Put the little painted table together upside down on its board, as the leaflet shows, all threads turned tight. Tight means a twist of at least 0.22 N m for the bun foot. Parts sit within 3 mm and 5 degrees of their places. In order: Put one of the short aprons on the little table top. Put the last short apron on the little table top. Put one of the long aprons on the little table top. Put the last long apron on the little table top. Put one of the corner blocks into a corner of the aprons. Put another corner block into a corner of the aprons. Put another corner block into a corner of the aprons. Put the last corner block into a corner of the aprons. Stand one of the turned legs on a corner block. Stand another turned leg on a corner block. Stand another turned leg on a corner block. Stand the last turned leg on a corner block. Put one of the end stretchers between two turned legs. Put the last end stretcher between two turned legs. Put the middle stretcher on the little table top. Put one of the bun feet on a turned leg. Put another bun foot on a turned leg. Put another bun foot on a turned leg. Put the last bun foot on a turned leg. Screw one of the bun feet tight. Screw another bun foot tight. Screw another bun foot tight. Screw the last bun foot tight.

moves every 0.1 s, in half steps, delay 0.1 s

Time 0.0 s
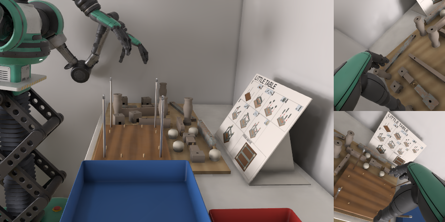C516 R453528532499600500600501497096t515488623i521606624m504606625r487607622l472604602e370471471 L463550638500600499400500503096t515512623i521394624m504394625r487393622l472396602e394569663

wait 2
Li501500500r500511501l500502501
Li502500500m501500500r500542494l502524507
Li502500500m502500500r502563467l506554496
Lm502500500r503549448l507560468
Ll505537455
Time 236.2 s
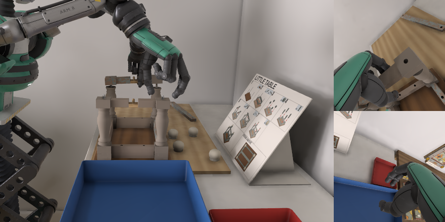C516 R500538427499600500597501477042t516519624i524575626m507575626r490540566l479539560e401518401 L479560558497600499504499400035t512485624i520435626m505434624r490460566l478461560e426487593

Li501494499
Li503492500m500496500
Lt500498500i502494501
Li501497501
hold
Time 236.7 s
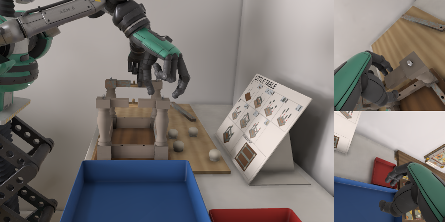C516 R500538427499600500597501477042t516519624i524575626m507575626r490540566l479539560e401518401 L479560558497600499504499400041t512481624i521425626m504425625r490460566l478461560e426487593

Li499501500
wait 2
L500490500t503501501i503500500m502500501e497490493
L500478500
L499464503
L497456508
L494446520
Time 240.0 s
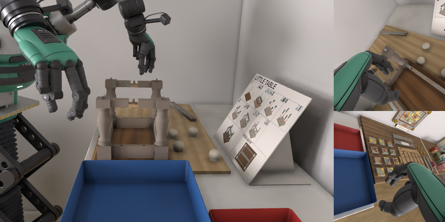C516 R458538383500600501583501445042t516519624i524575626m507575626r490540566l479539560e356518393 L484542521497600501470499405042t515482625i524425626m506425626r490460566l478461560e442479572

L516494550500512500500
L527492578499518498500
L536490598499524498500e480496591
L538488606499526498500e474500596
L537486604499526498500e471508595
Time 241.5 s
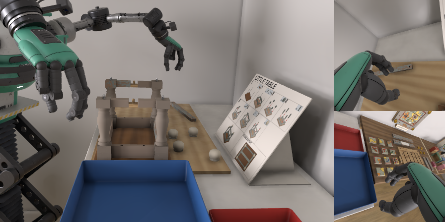C516 R457538383500600501583501445042t516519624i524575626m507575626r490540566l479539560e356518393 L510550589499600501422499438039t515480625i524426626m506426626r490460566l478461560e425504630

L527578573501518497500e477546526
L527580573499518498500
L527582573499518498500
L527580573499518498500
L529580573499518498500
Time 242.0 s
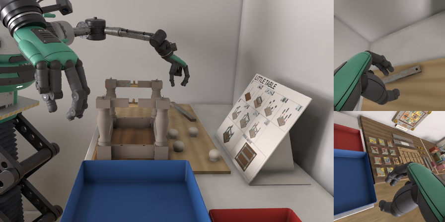C516 R457538383500600501583501445042t516519624i524575626m507575626r490540566l479539560e356518393 L518571610499600501412500452039t515480625i524426626m506426626r490460566l478461560e419515636

L529580573499518498500
L528580571499518498500
L527578567498516496500
L519566546498512496500
L511550524
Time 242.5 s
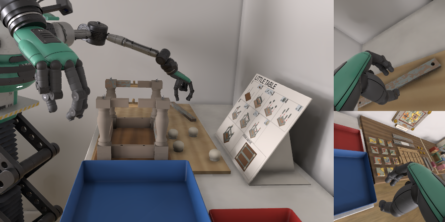C516 R457538383500600501583501445042t516519624i524575626m507575626r490540566l479539560e356518393 L525593629500600500405500467039t515480625i524426626m506426626r490460566l478461560e421519635

L507528506
L502510499
L501500497500500500500
hold
hold
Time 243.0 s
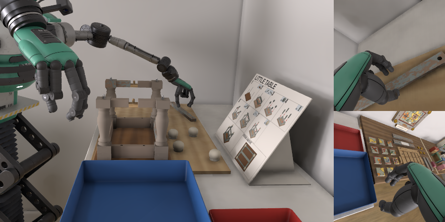C516 R457538383500600501583501445042t516519624i524575626m507575626r490540566l479539560e356518393 L526600632501600500405501470039t515480625i524426626m506426626r490460566l478461560e423521633

hold
hold
L499498498
L501498497
hold
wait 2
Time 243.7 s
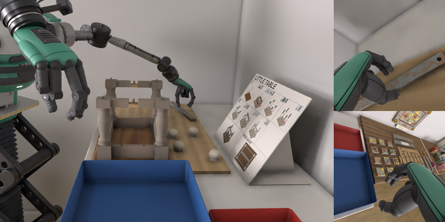C516 R457538383500600501583501445042t516519624i524575626m507575626r490540566l479539560e356518393 L527600632500600500405500470039t515480625i524426626m506426626r490460566l478461560e423521633

L497516499
L499532498
L500538500503500501500
L500534500
L500522500
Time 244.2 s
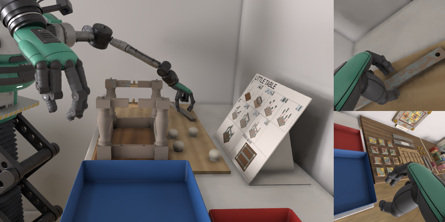C516 R458538383500600501583501445042t516519624i524575626m507575626r490540566l479539560e356518393 L526606632500600501405500470039t515480625i524426626m506426626r490460566l478461560e425522632

hold
hold
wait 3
Lt501486500i498506501m498508500
hold
Li498506501m498508500
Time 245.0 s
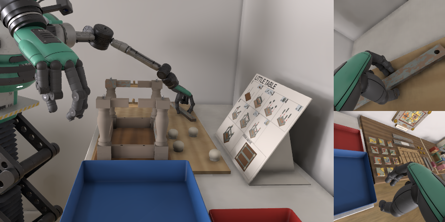C516 R458538383500600501583501445042t516519624i524575626m507575626r490540566l479539560e356518393 L526608632500600501405500470035t515477625i523427626m506428626r490460566l478461560e426522631

Lt501489498i499507500m499507499
Lt501486496i499508499m500509498
Lt501485496i500509498m500510497
Lt501485496i500510498m500510497
Lt501484495
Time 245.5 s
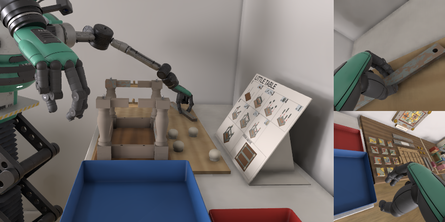C516 R457538383500600501583501445042t516519624i524575626m507575626r490540566l479539560e356518393 L526608632500600501405500470021t516469625i522433627m504433627r490460566l478461560e426522631

Lt500483495
Lt499482495
hold
hold
hold
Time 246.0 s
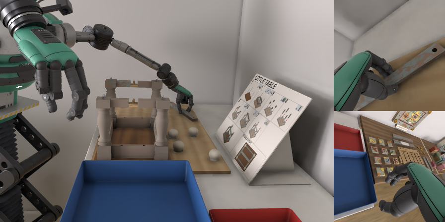C516 R457538383500600501583501445042t516519624i524575626m507575626r490540566l479539560e356518393 L526608632500600501405500470020t516470625i522433627m503434627r490460566l478461560e426522631

hold
hold
hold
L497478497
L495452489500502500500
L487428466
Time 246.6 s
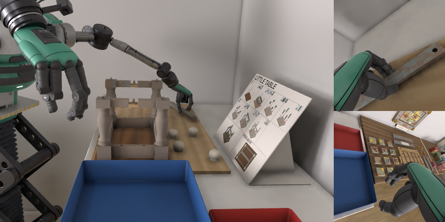C516 R458538383499600501583501445042t516519624i524575626m507575626r490540566l479539560e356518393 L526605631500600501405500470021t515469625i522433627m503434627r490460566l478461560e425522632

L476418443501504502500
L471414432500504500500
L470416430500504500500
L471418432501504502500
L471416432499504503500
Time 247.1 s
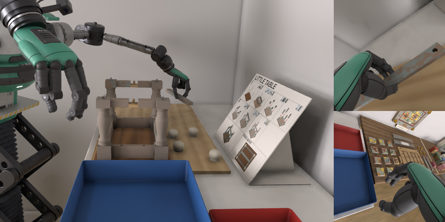C516 R457538383500600501583501445042t516519624i524575626m507575626r490540566l479539560e356518393 L520584616501600501404501473021t515470625i522433627m503434627r490460566l478461560e416520638

L470416430499504503500
L472416429500504500500
L472416429500504500500
L470416430499504503500
L471416432499504503500
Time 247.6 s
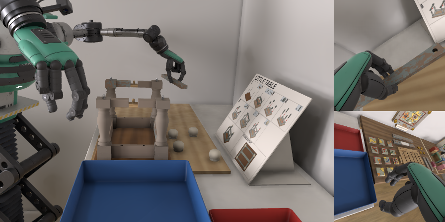C516 R457538383499600501583501445042t516519624i524575626m507575626r490540566l479539560e356518393 L512562598501600501403501476021t515470625i522433627m503434627r490460566l478461560e415518638

L472418429501504502500
L470422426500506500500e520466482
L468428420
L463438416499504503500
L460454408499506503500
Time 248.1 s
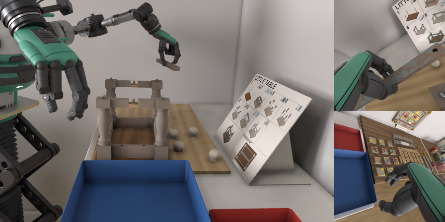C516 R457538383500600501583501445042t516519624i524575626m507575626r490540566l479539560e356518393 L503541579501600501402501479021t515469625i522434627m503434627r490460566l478461560e419510635

L460470404500506500500
L458484400500506500500
L458500398501506502500e536462459
L458510400500506500500
L458518400500506500500
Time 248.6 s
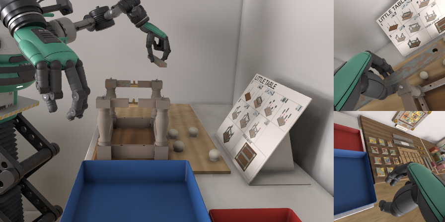C516 R458538383500600501583501445042t516519624i524575626m507575626r490540566l479539560e356518393 L492537553500600502401500485021t515469625i522434627m503434627r490460566l478461560e429502626

L458524400
L458524400498504501500
L459524402498506501500e537472432
L459524402500506500500
L459524407500506500500
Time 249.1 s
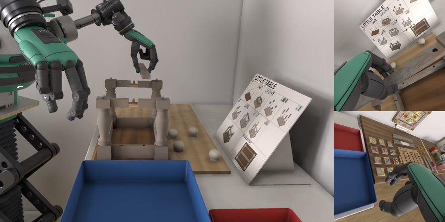C516 R458538383499600501583501445042t516519624i524575626m507575626r490540566l479539560e356518393 L481543526500600502401500489021t515469625i522434627m503434627r490460566l478461560e439495610

L471528432
L484532465
L495522489
hold
L501500502
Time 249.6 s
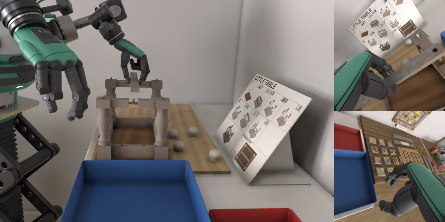C516 R458538383499600501583501445042t516519624i524575626m507575626r490540566l479539560e356518393 L475550514500600501400500491020t515469625i522434627m503434627r490460566l478461560e445494597

hold
L498502501500502500500
L497510499502504499500
L497520499503504497500
L497518499
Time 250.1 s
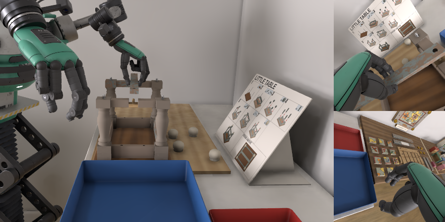C516 R457538383500600501583501445042t516519624i524575626m507575626r490540566l479539560e356518393 L475551514501600502400501493020t515469625i522434627m503434627r490460566l478461560e446494597

L497510499502502499500
L498504501
L500504500
L500504500
L500504500
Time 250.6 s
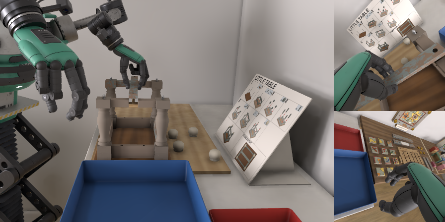C516 R457538383500600501583501445042t516519624i524575626m507575626r490540566l479539560e356518393 L475554514502600503400502494020t515469625i522434627m503434627r490460566l478461560e446495597

hold
L500504500
L498506501
L498506501
hold
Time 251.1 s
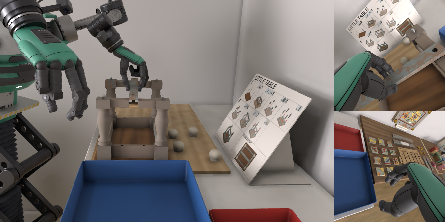C516 R457538383500600501583501445042t516519624i524575626m507575626r490540566l479539560e356518393 L475556514502600503400502494020t515469625i522433627m503434627r490460566l478461560e447496597

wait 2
L500502500
L500506500502498499500
L500508500504498498500e501494493
L499510498e501494488
L499508498502500499500
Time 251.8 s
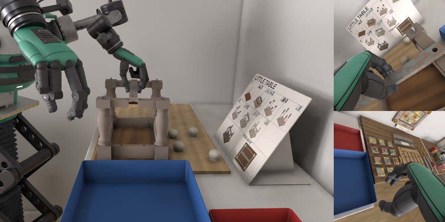C516 R457538383500600501583501445042t516519624i524575626m507575626r490540566l479539560e356518393 L475557514502600504400502493021t515469625i522433627m503434627r490460566l478461560e447496596

L500506500502500499500
hold
hold
Lt496515499i500491500m500492500
Li500492500m500493499
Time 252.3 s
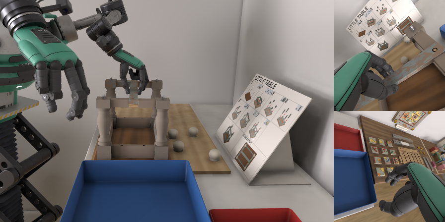C516 R457538383500600501583501445042t516519624i524575626m507575626r490540566l479539560e356518393 L475558514503600505400503493021t515470625i522433627m503434627r490460566l478461560e447496595

Lt497517499i500492500m500493499
Lt498511499m500495500
Lt499501499i499499499m501498500
Lt500496500
Lt500494500m501500499
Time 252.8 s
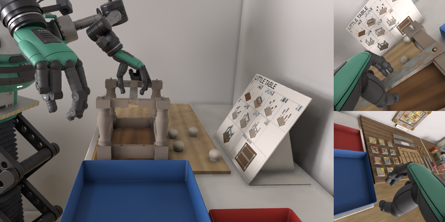C516 R457538383500600501583501445042t516519624i524575626m507575626r490540566l479539560e356518393 L475558514503600505400503493046t511486624i521425627m503425626r490460566l478461560e447496595

Li500500499
hold
hold
hold
Le496488495
L499500498e487462491
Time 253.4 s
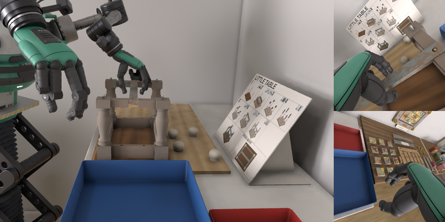C516 R457538383500600501583501445042t516519624i524575626m507575626r490540566l479539560e356518393 L475558514503600505400503493041t511482624i521425625m504425625r490460566l478461560e447496595

Le479444483
Le474438481
Le470440478
L498500501e469442475
Le471450476
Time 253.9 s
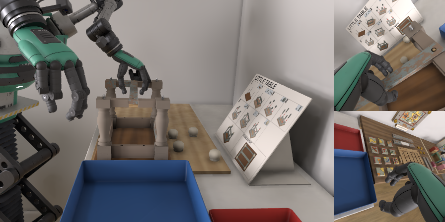C516 R457538383499600501583501445042t516519624i524575626m507575626r490540566l479539560e356518393 L475559514503600505400503493041t511482624i521425625m504425625r490460566l478461560e442482591

hold
hold
L500500500
hold
hold
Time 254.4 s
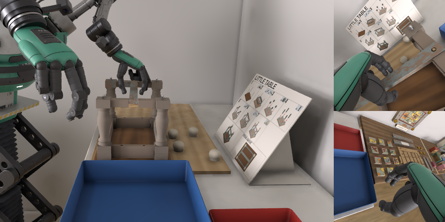C516 R458538383500600501583501445042t516519624i524575626m507575626r490540566l479539560e356518393 L475559514503600505400503493041t511481624i521425625m504425625r490460566l478461560e438476588

L499486498t504505500i503495500m502495500
L500472500t504506500i503494500m502494500e489488505
L513456509500494500500e485486511
L528448522498484501500i500498500e485490516
L551448538498472501500e499508522
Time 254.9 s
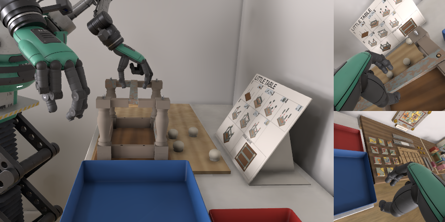C516 R457538383500600501583501445042t516519624i524575626m507575626r490540566l479539560e356518393 L477552515503600505401503490052t515487624i524420625m506419625r490460566l478461560e436474589

L570456551499462503500e510520522
L580464560499458503500
L581472562498456501500
L581490562497454499500
L580514560499456498500e527534492
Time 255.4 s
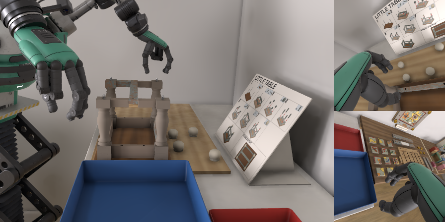C516 R458538383500600501583501445042t516519624i524575626m507575626r490540566l479539560e356518393 L496542529500600504410501455053t515487624i523419625m506419625r490460566l478461560e437477593

L573544552500460500500e533544489
L564566548500464500500e536556492
L554580541499470498500e536560492
L548586537499474498500e531556490
L545588535499474498500e528552480
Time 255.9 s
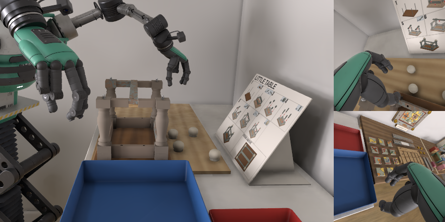C516 R458538383500600501583501445042t516519624i524575626m507575626r490540566l479539560e356518393 L514557541498600502430500429053t515487624i523419625m506419625r490460566l478461560e446490591

L544590533499476498500e526562486
L546590534499476498500
L545590536499474498500
L545590535499474498500
L541586532499478498500
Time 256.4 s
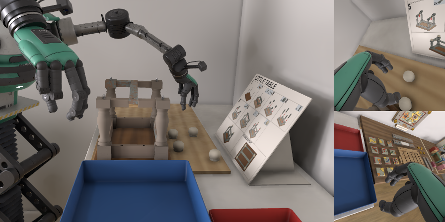C516 R458538383500600501583501445042t516519624i524575626m507575626r490540566l479539560e356518393 L526581551498600501449500414053t515487624i523419625m506419625r490460566l478461560e452506585

L527572521499484498500
L513552509
L505526502
L500508500500500500500
L500498500
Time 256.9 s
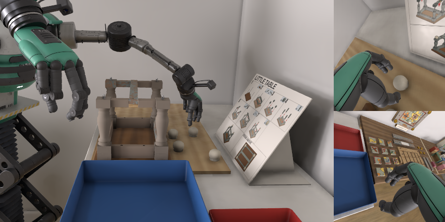C516 R458538383500600501583501445042t516519624i524575626m507575626r490540566l479539560e356518393 L531595554499600501457500410053t515487624i523419625m506419625r490460566l478461560e455518579

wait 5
L500498500
hold
hold
hold
L500508500
L500520500499498498500
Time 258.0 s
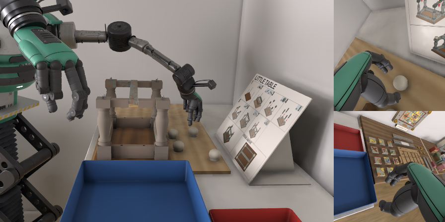C516 R458538383500600501583501445042t516519624i524575626m507575626r490540566l479539560e356518393 L531595554499600501457500410053t515487624i523419625m506419625r490460566l478461560e455518579

L500532500e501512488
L502538499
L502532499499500498500
L500526500
L500512500501500497500
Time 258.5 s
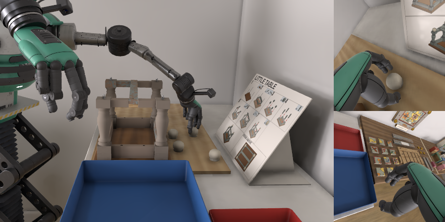C516 R458538383500600501583501445042t516519624i524575626m507575626r490540566l479539560e356518393 L531603554500600500458500409053t515487624i523419625m506419625r490460566l478461560e455522576

L500504500
hold
hold
Lt502488500i498508500m498508500
hold
Li498508500m498508500
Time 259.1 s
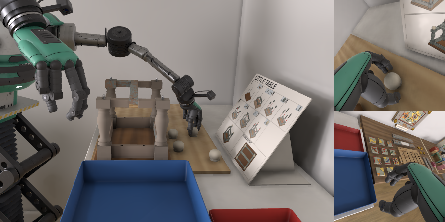C516 R457538383500600501583501445042t516519624i524575626m507575626r490540566l479539560e356518393 L532605554501600500458501409049t515485624i523421625m506421625r490460566l478461560e455523576

Lt500496500i499506500m500506500
Lt500496501i499508500
Lt500494500i499509499m500505499
Lt500490499i500510498m500506499
Lt500487498i500512497m500507499
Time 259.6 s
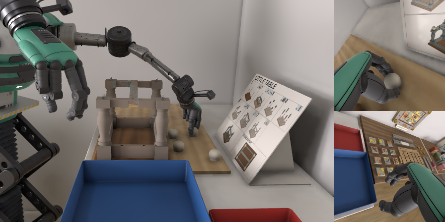C516 R457538383500600501583501445042t516519624i524575626m507575626r490540566l479539560e356518393 L532604554501600500458501409034t516479625i521429626m504430626r490460566l478461560e455523576

Lt500485497i500512497m500507499
Li499512497
hold
hold
L497476497
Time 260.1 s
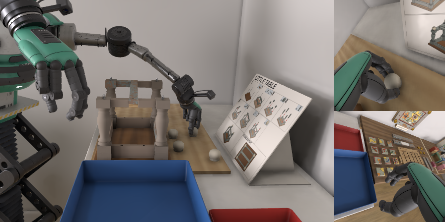C516 R457538383500600501583501445042t516519624i524575626m507575626r490540566l479539560e356518393 L532604554501600500458501409032t516479625i521431626m504432626r490460566l478461560e455523576

L491450491500502500500
L478424477500508500500
L461414463500512500500
L453408456500514500500
L450410455500514500500
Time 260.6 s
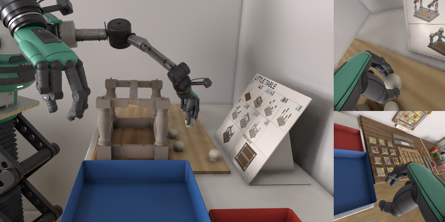C516 R458538383499600501583501445042t516519624i524575626m507575626r490540566l479539560e356518393 L527591549501600500453501412032t516479625i521431626m503432626r490460566l478461560e454514581

L452410454500514500500
L452410454498514501500e487446510
L451410452499514503500
L450408453501516502500
L450412455501516502500
